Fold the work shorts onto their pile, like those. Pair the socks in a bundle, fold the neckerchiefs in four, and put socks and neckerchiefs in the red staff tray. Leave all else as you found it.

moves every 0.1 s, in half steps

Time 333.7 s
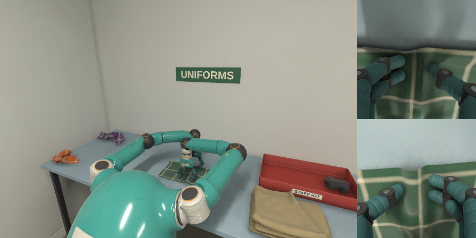C518 R507682504500600500409500542031t500476645i512524646m488523646e564613456 L522681536500600501591500459028t500523646i512477646m488477646e449625521

Rt500504501i500496501m500496501 Lt500495500i500504500m500504500
Rt500504501m500496501 Lt500495500i500504500m500504500
R500508500i500496500m500496500 L499508502t500495500i500504500m500504500
R500508500t500505500i500495500m500495500 Lt500495500i500504500m500504500
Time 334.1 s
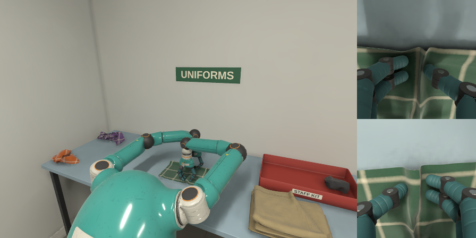C518 R507682504500600500409500542024t500479646i512521646m488520647e564613456 L522681536501600500591499459020t500518645i512481646m488481646e448625521

Rt500505500i500495500m500494500 Lt500495500i500504500m500504500
R500506500t500505500 Lt500496500i500504500
Rt500505500i500496500m500495500 L499510502499500502500t500496500i500504500m500504500
Rt500505500i500496500m500495500 Lt500495500i500504500
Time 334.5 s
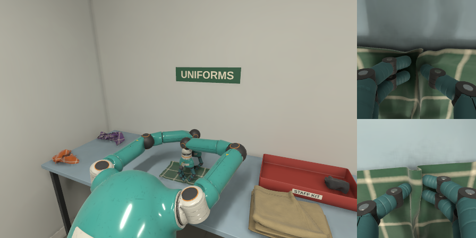C518 R507682504500600500409500542012t500485645i512515646m488514647e564613456 L522681536501600500591499459012t500514645i512485646m488484646e448625521

Rt500505500i500496500m500495500 L499508502t500501500i500504500m500504500
Rt500505500i500496500m500495500 L499508502t500501500i500504500m500504500
Rt500505500i500496500m500495500 Li500504500m500504500
Rt500500499i500496501m500494500 Li500504500m500504500
Rt500500499i500496500m500498499 Li500504500m500504500
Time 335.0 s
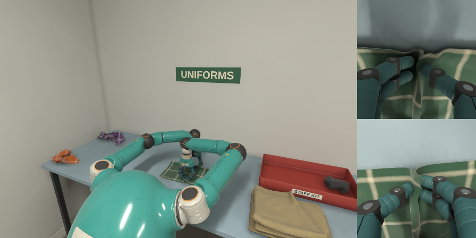C518 R507681504500600500409500542006t500488646i512511647m488511648e564613456 L521681536500600500591500459008t500514645i512489646m488488646e449625521

R503506499i500495500 Li500504500m500505500
Ri500494500 Li500505500
R503506499t500501500 Li500505500m500505500
Ri500495500 Li500505500m500505500
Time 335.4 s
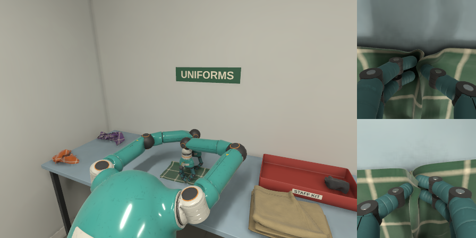C518 R507681504500600500409500542004t500487646i512506647m488510647e564613456 L522681536500600500591500459005t500514645i512493647m488491647e449625521

Ri500494500 Li500505500m500505500
R502508501t500506498i500496498m500496498 L502508501i500505500m500505500
Rt500511496i500493496m500492497 Li500505500m500505500
Rt500515494i500491495m500489496 Li500502500m500503500
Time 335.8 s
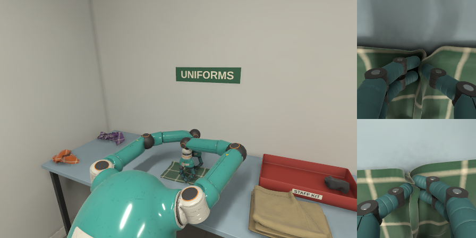C518 R507682504500600500409500542002t500487645i512503646m488510646e564613456 L522681536500600500591500459001t500515646i512497647m488496647e449625521

R500506500 Lt500494498i500504498m500504498
Lt500489496i500507496m500507496
L500506500t500485494i500510495m500509495
L499506502
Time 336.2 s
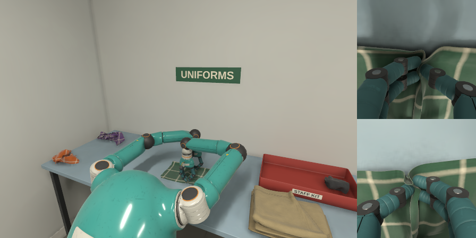C518 R508682504500600500409500542000t500489645i512503646m488507646e564613456 L522681536500600500591500459000t500513645i512498646m488498646e449625520

hold
L499508502
hold
hold
R500508500
hold
R500506500
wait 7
L499510502
hold
L499508502
hold
hold
hold
hold
R498490499 L499492502
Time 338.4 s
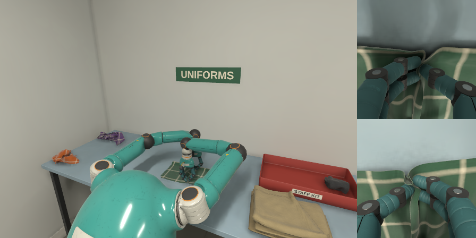C518 R508682504500600500409500542000t500489645i512503646m488507646e564613456 L522681536500600500591500459000t500513645i512498646m488498646e449625521

R498472499 L499474504
R498446499500498500500 L499448502
R499430497 L500430500t500488495
R501422498 L500422500
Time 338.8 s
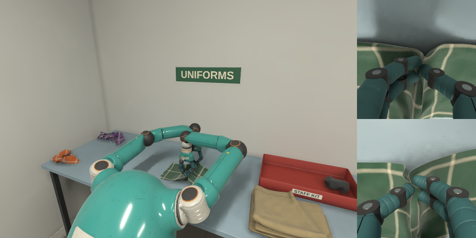C518 R507669504500600500409500541000t500490645i512503646m488507646e563609455 L522669536500600500591500459000t500512645i512498646m488498646e449620519

R501422498e492460488 L499424502
R500422500500496500500e492462488 L499426502502496501500
R500424500503490497500e489462489 L497424501505492498500
R504424500509484493500 L493424506509484493500
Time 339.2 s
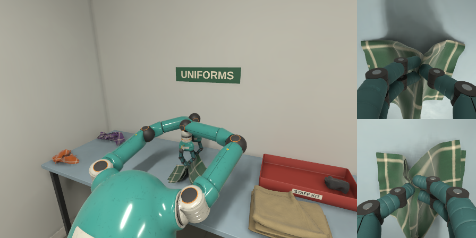C518 R508653504502600502407501536000t500490645i512503646m488507646e562601453 L521653537502600502593499463000t500512645i512498646m488498646e450612516

R509424499513478490500 L487426510512478492500
R514428501514476491500 L482428512514476491500
R518430503514474491500 L482430514515474489500
R517438505513474488500 L482440514515472489500
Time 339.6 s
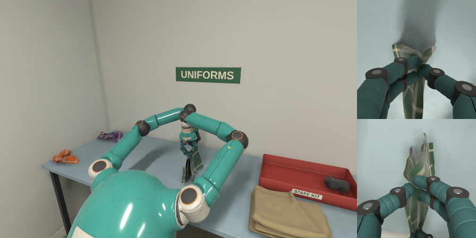C518 R511637505507599514402505519000t500490645i512503646m488507646e562594448 L518637540508599514598495481000t500512645i512498646m488498646e444603517

R517450505511472487500e498476482 L482450512513472488500
R519460507510472487500 L483462515509472488500
R522466511508472486500 L485466516506472485500
R522470515506472485500 L485472516506470485500
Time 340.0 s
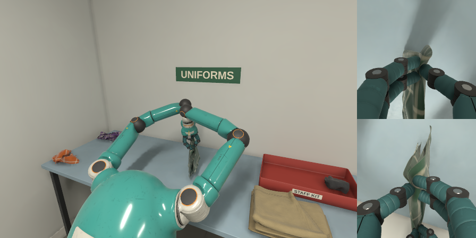C518 R515628507513596523401514498000t500490645i512503646m488507646e561591445 L514628543514596523599485501000t500512645i512498646m488498646e438598518

R523472518506470485500 L485474516506470485500
R523476518506470485500 L485476516506470485500
R527478519506472485500 L485478516506470485500
R525480523506472485500 L487482516505472487500
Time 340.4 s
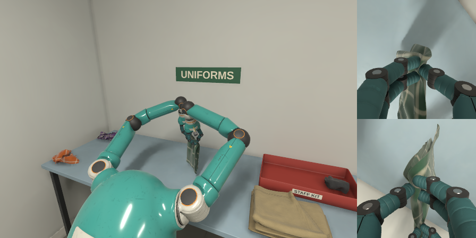C518 R521623512518594530406525478000t500490645i512503646m488507646e562590445 L511623546519593530594474522000t500512645i512498646m488498645e432595519

R525482525507470483500 L487484516505472487500
R524484527507470483500m500491496 L487484516506470485500
R525484529506472485500 L489486517506470485500
R522488530506472485500e502496494 L490488515506470485500
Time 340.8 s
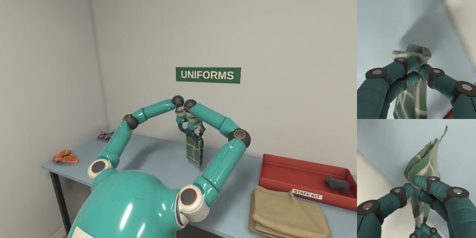C518 R526619518521590539417537459000t500490645i512503646m488507646e562590444 L509619549521590538584463540000t500512645i512498646m488498645e428594519

R522490532504472484500e501498496 L492490516506470485500
R521490534503474482500 L492492516502472484500
R520492538504474480500 L493492517501474481500
R521492540504474480500 L493494517501474481500
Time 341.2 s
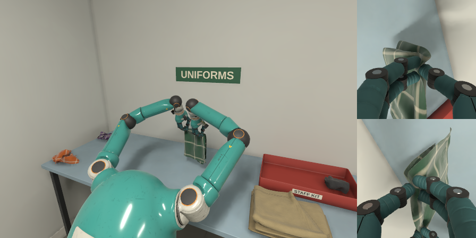C518 R530617526524586545432548444000t500490645i512503646m488507646e562590445 L508617552525586545568452555000t500512645i512498646m488498645e424593520

R522494543501474481500 L496494516501472481500
R526496544501474481500 L498494516501472481500
R525496546502474479500 L498494516501474481500
R522496543503476482500i500490496 L499496514503478482500
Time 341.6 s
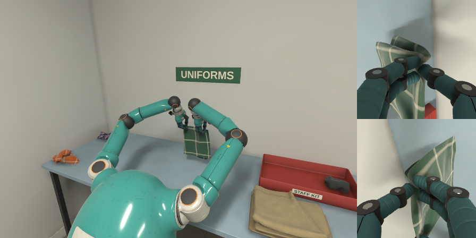C518 R535615536527582551452557433000t500490645i512503646m488507646e560592448 L507615556527582551548443566000t500512645i512498646m488498645e422593521

R518498537502480484500 L497496512502480484500
R514498529503484488500 L498498510500484489500
R512500520501490492500 L500500506500490494500
R507500509t500512494 L500500504501494496500
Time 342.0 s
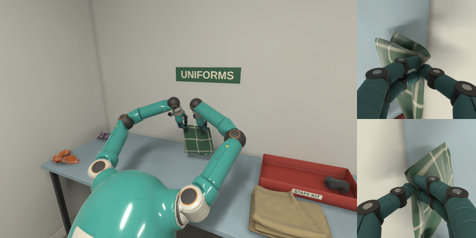C518 R538615542528579554464561430000t500490645i512503646m488507646e559593450 L507615558528579555537439570000t500512645i512498646m488498646e421594521

R503500503501498498500 L499500502
hold
R501502498
hold
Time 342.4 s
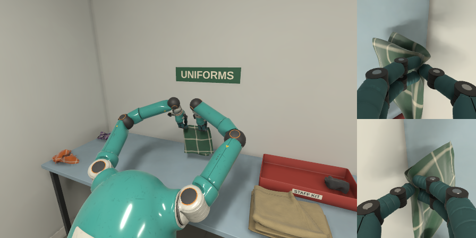C518 R538615542528579555465562429000t500490645i512503646m488507646e559593450 L507615558528579555536438570000t500512645i512498646m488498646e421594521

hold
hold
hold
hold
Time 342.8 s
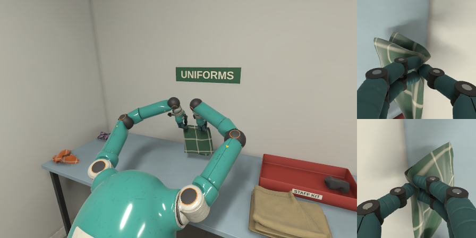C518 R538615542528579555465562429000t500490645i512503646m488507646e559593450 L507615558528579555536438570000t500512645i512498646m488498646e421594521

hold
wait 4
B500499500
B500497500
B500494500
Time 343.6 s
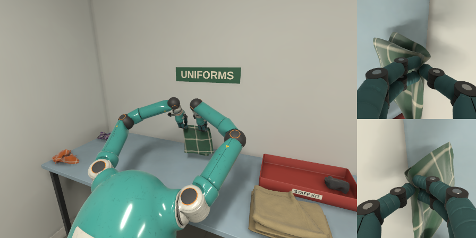C518 R538615542528579555465562429000t500490645i512503646m488507646e560593450 L507615558528579555536438570000t500512645i512498646m488498646e421594521

B500491500
B501489500
B501487500
B501484500
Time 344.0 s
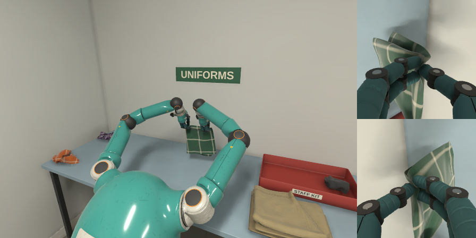C518 R542615540528579555465562429000t500490645i512503646m488507646e564593448 L512615556528579555536438570000t500512645i512498646m488498646e425594519

B501482500
B501480500
R503500499 B500478500
B500475500
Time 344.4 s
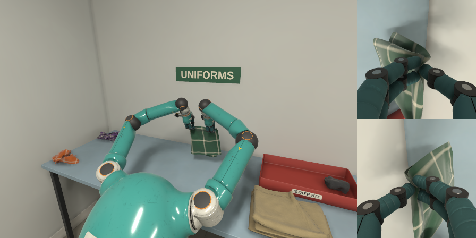C518 R550615536528579555465562429000t500490645i512503646m488507646e572593444 L519615552528579555536439570000t500512645i512498646m488498646e433594516

B501473500
B502471500
B502470500
B501469500
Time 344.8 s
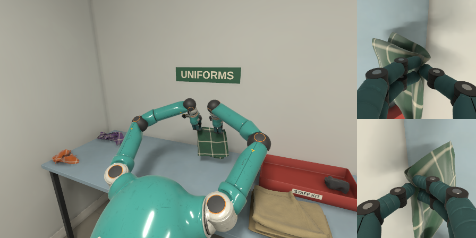C518 R561615531528579555465562429000t500490645i512503646m488507646e583593439 L531615547528579555536439570000t500512645i512498646m488498646e444594511

B501467500
B501465500
B501464500
B502463500
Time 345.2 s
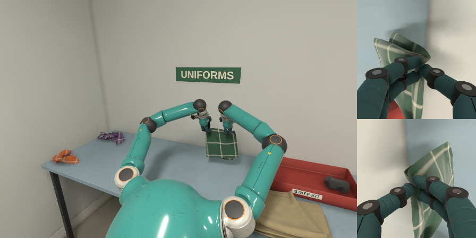C518 R573615525528579555465562429000t500490645i512503646m488507646e597593432 L542615541528579555536438570000t500512645i512498646m488498646e458594504

B502462500
B502461500
B501461500
B501461501
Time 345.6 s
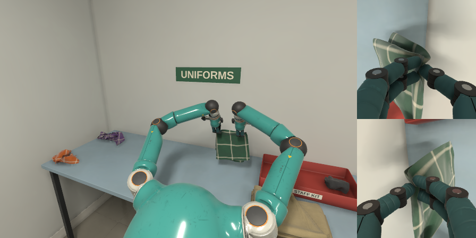C518 R590615518528579555465562429000t500490645i512503646m488507646e612593426 L560615534528579555536439570000t500512645i512498646m488498646e473594497

B502460501
B502460500
B501460500
B501460500
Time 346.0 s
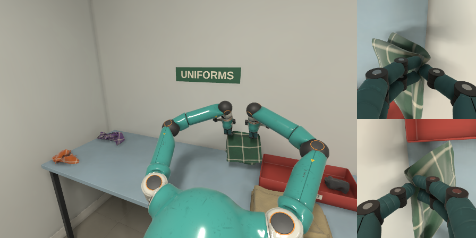C518 R606615511528579555465562429000t500490645i512503646m488507646e628593418 L575615527528579555536439570000t500512645i512498646m488498646e489594490

B502460500
B502461500
B502462500
B501462500
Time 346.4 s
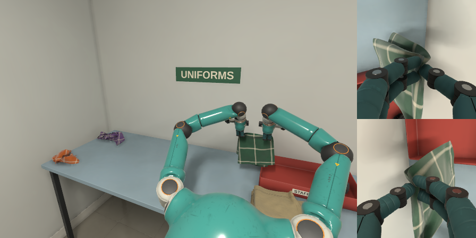C518 R622615504528579555465562429000t500490645i512503646m488507646e643593411 L591615520528579555536439570000t500512645i512498646m488498646e504594483

B501463500
B501464500
B502466500
B502467500
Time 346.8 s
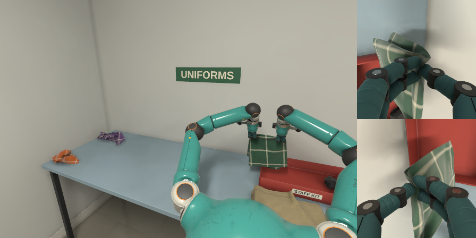C518 R636615497528579555465562429000t500490645i512503646m488507646e658593405 L605615513528579555536438570000t500512645i512498646m488498646e519594476

B501469500
B501471500
B501472500
B501474500
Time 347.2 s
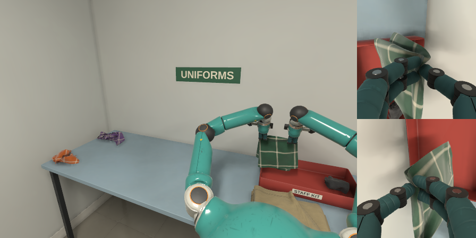C518 R648615491528579555465562429000t500490645i512503646m488507646e669593399 L617615507528579555536438570000t500512645i512498646m488498646e531594471

B501476500
B501478500
B501480500
B501483500
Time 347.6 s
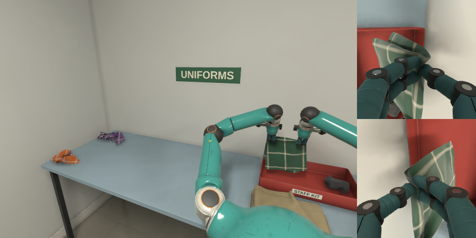C518 R657615487528579555465562429000t500490645i512503646m488507646e678593395 L626615503528579555536438570000t500512645i512498646m488498646e540594467

B500485500
B500488500
B500490500
B501492500
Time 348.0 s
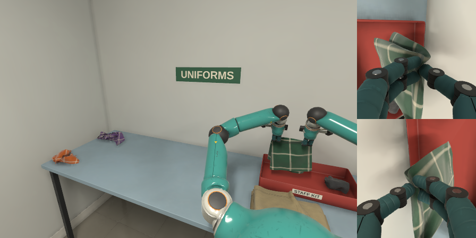C518 R662615485528579555465562429000t500490645i512503646m488507646e683593393 L631615501528579555536438570000t500512645i512498646m488498646e545594464

B500495500
hold
hold
hold
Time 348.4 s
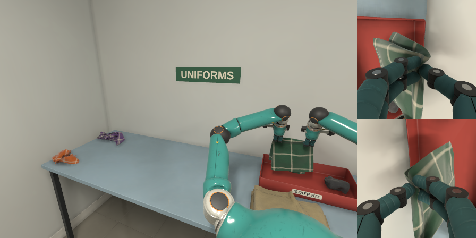C518 R663615484528579555465562429000t500490645i512503646m488507646e684593392 L632615500528579555536438570000t500512645i512498646m488498646e546594464

hold
hold
hold
hold
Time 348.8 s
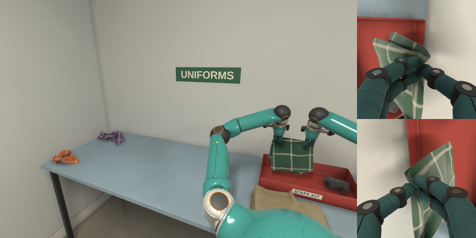C518 R663615484528579555465562429000t500490645i512503646m488507646e684593392 L632615500528579555536438570000t500512645i512498646m488498646e546594464

R500500500 L500500500
hold
hold
hold
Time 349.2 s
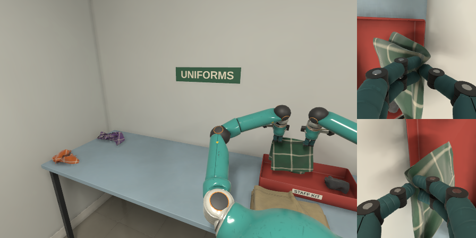C518 R663615484528579555465562429000t500490645i512503646m488507646e684593392 L632615500528579555536439570000t500512645i512498646m488498646e546594464

R505500509503500499500 L505500509503500499500
R512500518 L510500519
R519504529505500498500 L516504530505500498500
R522506537508500497500 L522506537508500497500
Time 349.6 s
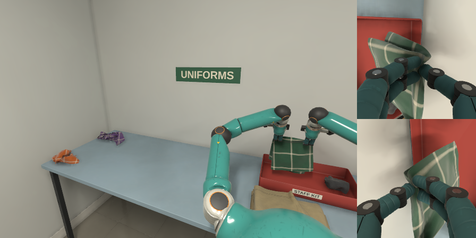C518 R664615487528578556465563430000t500490645i512503646m488507646e684594394 L634615503528578556536437569000t500512645i512498646m488498646e548595464

R523508539509500495500 L523508539509500495500
R525510540508502497500 L523508539509500495500
R523512539508502497500 L523512539509500495500
R523514539509500495500 L523514541509500495500
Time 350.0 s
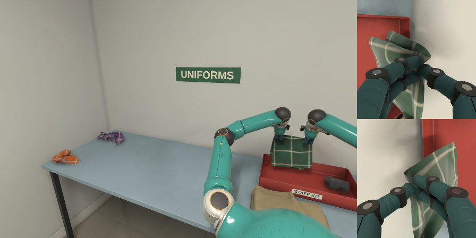C518 R670617497531573561467568435000t500490645i512503646m488507646e682597397 L639617513531573561533431565000t500512645i512498646m488498646e551597464

R523516539510500495500 L521516539509500495500
R522518537510500495500 L522518537509500495500
R522520537510500495500 L520520536510500495500
R520522536510500495500 L520522536511500494500
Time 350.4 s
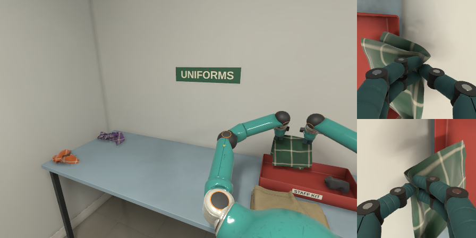C518 R675621505533567566470574440000t500490645i512503646m488507646e682601400 L644621521533568566531426560000t500512645i512498646m488498646e555601465

R520524536511500494500e498516510 L518524537511500494500
R518526535511500494500e496512509 L516526536509500495500
R517530533e495520513 L517530533506500496500
R516532530e491524518 L516532530
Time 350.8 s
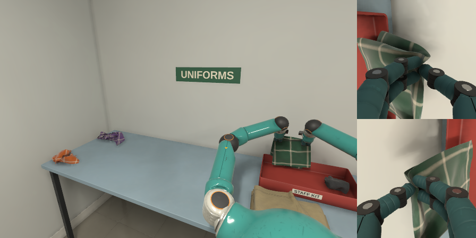C518 R679626513535562570472579445000t500490645i512503646m488507646e681605402 L648626529536562570528422555000t500512645i512498646m488498646e558606466

R515536527e490520515 L513536527
R513540522 L512538524
R508540514499502502500 L508542514497500501500
R503544503497502503500 L501542503497500503500
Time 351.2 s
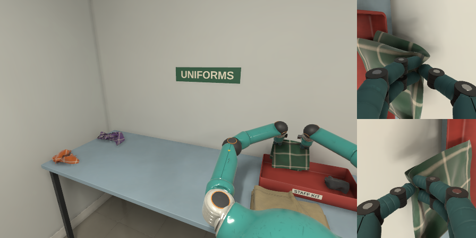C518 R681635518535562570471578445000t500490645i512503646m488507646e679610405 L651635534536562569529422556000t500512645i512498646m488498646e561611466

R494538487493500502500 L494538489494500504500
R488534476490500503500 L486534475491500505500
R486532471489500506500 L484532470490500505500
R486534471489500506500 L483534472488498504500
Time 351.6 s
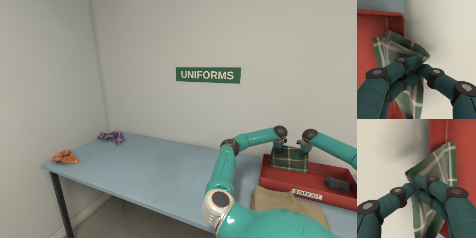C518 R680642515534567566470575441000t500490645i512503646m488507646e682612404 L649642530534567567531425559000t500512645i512498646m488498646e558613468

R486534471489500506500 L485536473487498506500
R485534473489500506500 L485534473489500506500
R487534473490500505500 L485534473489500506500
R487534473490500505500 L485534473489500506500e486500503
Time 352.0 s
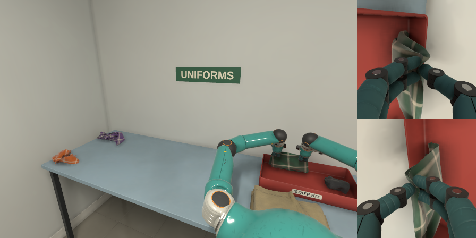C518 R676650507531574560466568434000t500490645i512503646m488507646e685613403 L645650523530574560533433566000t500512645i512498646m488498646e556615469

R486534471489500506500 L485534473489500506500
R486534471489500506500 L485534473490500505500
R487536473489500506500 L485536473490500505500
R487536473489500506500 L485536473489500506500
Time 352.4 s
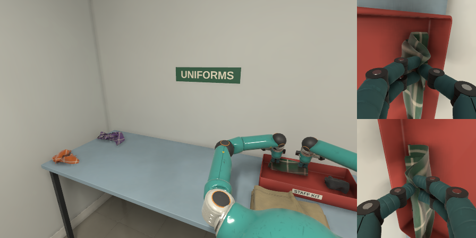C518 R673658501527580554464560429000t500490645i512503647m488507646e687615401 L642658517528579554536439571000t500512645i512498646m488498646e553616470

R487534473490500505500 L485534473489500506500
R485534473490500505500 L485534473490500505500
R485536473490500505500e507502494 L485536473490500505500
R487536473491500505500 L485536473490500505500
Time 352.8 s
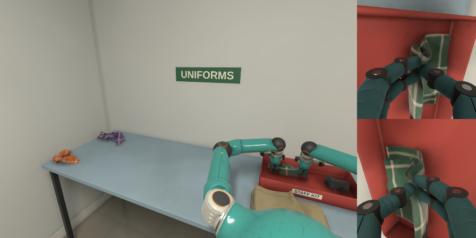C518 R669666495524584548462554425000t500490645i512503647m488507646e689617400 L639666511525584548538446575000t500512645i512498646m488498646e551618471

R487534473491500505500 L487534473491500505500
R488536471490500505500 L487534473491500505500
R488530476490500505500 L488532476491500505500
R489528479492500503500 L489528479491500505500
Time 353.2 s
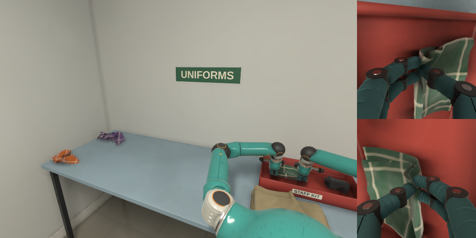C518 R667673489521588542460547421000t500490645i512503647m488507646e691619399 L636673505521588542540453578000t500512645i512498646m488498646e549620472

R491520484494500504500 L491520484492500503500
R495514490 L494514489
R498508495497500501500
L498502499
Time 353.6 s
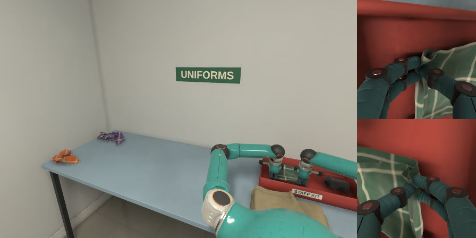C518 R665677487520590539459544420000t500490645i512503647m488507646e691620399 L635677502520590539541456580000t500512645i512498646m488498646e549622473

R500500500
L500500500
hold
R499500497497500501500 L499500497497500503500
R498500495495500502500 L498500495494500504500
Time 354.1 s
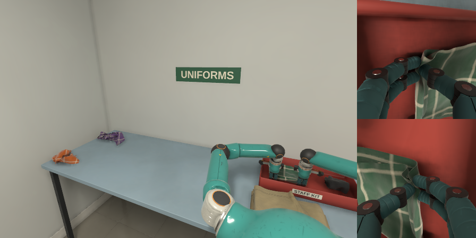C518 R665677486519591538459542419000t500490645i512503647m488507646e691620399 L634677502519591538542458581000t500512645i512498646m488498646e549622472

R497500492491500505500 L496498494490500505500
R495500491486500508500 L495498491487500506500
R495500490484500507500 L495500490486500508500
R495498490487500506500 L495500490486500508500
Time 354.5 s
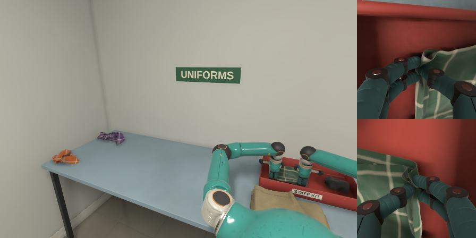C518 R664677484516594530457534416000t500490645i512503647m488507646e690620400 L633677500516594530543466584000t500512645i512498646m488498646e550622472

R495498490489500506500 L495500491489500506500
R497498492489500506500 L495500491489500506500
R496500494491500505500 L496500494491498505500
R500502496495500502500 L497500497495500502500
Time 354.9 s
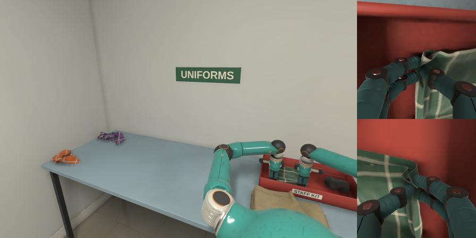C518 R663677482511597523456526414000t500490645i512503647m488507646e689621401 L632677498511597523544475586000t500512645i512498646m488498646e552622472

L499500497497500501500
R501500498
R500500500
hold
